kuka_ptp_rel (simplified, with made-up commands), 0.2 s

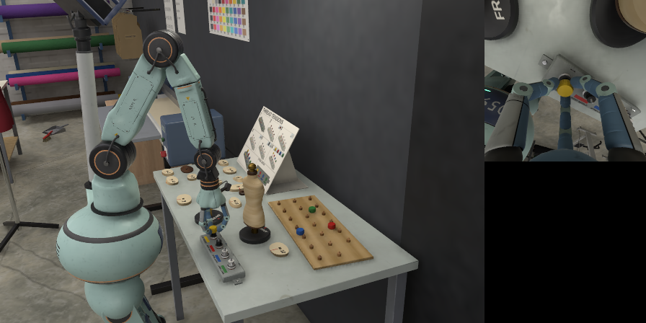R joints 24 22 144 8 12 55, 265 -120 59, -1 0 -100, 6 -100 0, 21, tips 0 -19 146, 17 8 146, -16 10 146. Torso joints 322. Base. Camera -75 -1384 782, 32 88 -35, 93 -35 -5

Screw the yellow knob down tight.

PTP_REL {A1 -0.15, A2 0.07, A3 0.06, A4 -0.01, A5 -0.13, A6 -2.98}
GRIP(26.3)
SET_thumb({thumb_x 0.0, thumb_y -6.0, thumb_z 1.3})
SET_index({index_x 6.9, index_y 3.5, index_z 1.7})
SET_middle({middle_x -5.5, middle_y 3.9, middle_z 1.9})
